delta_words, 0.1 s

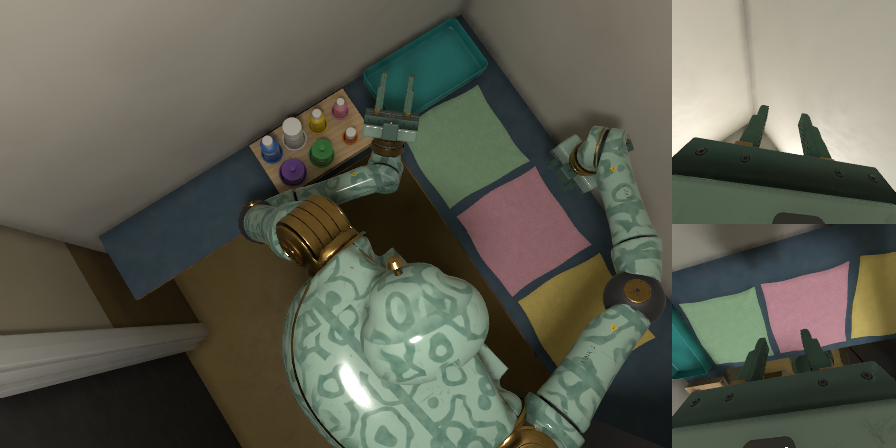R 506 1230 304, 0 100 0, 55 0 -84, 46. L 130 1076 462, 9 -64 76, -99 4 14, 43. Base. Camera 1472, 1 99 16, 100 -1 0

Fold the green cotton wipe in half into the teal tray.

R right 0 L right 18 down 10 near 3 tipnear 1 cw 3 tipleft 9
